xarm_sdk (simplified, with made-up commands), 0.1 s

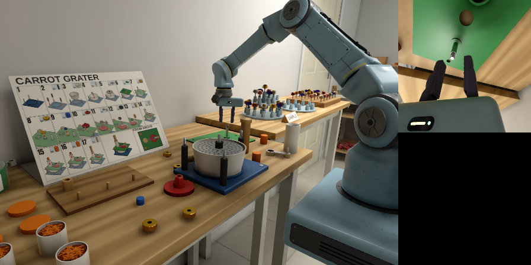R 622 -155 82, -5 7 -100, 85 52 0, 32. Camera -3 691 328, 64 -72 -28, -75 -67 2
arm.set_servo_cartesian([621.9, -154.9, 82.0, -179.7, -5.0, 121.3])
arm.set_gripper_position(384)

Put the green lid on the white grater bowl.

arm.set_servo_cartesian([618.5, -156.1, 73.0, -179.7, -5.0, 121.3])
